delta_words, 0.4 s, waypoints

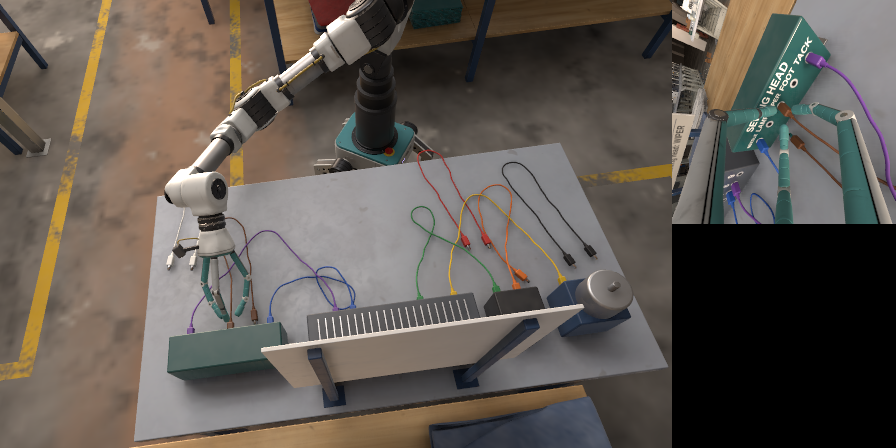R -305 965 306, 9 62 -78, -7 78 62, 28, tips 0 -19 199, 18 10 200, -18 11 200. Base. Camera 1039, -5 87 49, 100 6 0

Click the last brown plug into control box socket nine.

R right 31 up 7 away 63 tipaway 6 ccw 4 tipleft 1 open 1t500499501i500500500m500500499 B500500500
